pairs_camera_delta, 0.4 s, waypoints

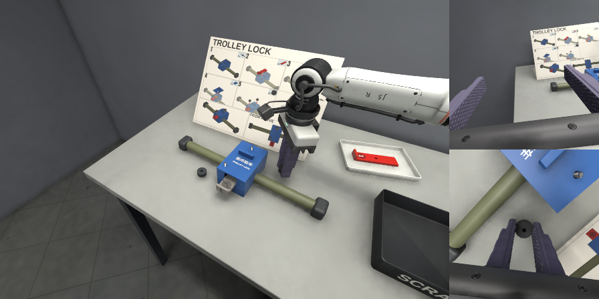R 165 52 564, 0 73 68, -6 -68 73, 26. L -430 -29 319, 54 -52 66, 84 35 -42, 128. Base. Camera 1253, 0 -73 -68

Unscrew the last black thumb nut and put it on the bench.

R: position x=+0 y=+9 z=+9 rotation rx=+0.0 ry=+1.5 rz=+1.4 grip=+12 | L: position x=+0 y=+0 z=+0 | base forward=+0 left=+0 turn_left=+0.0
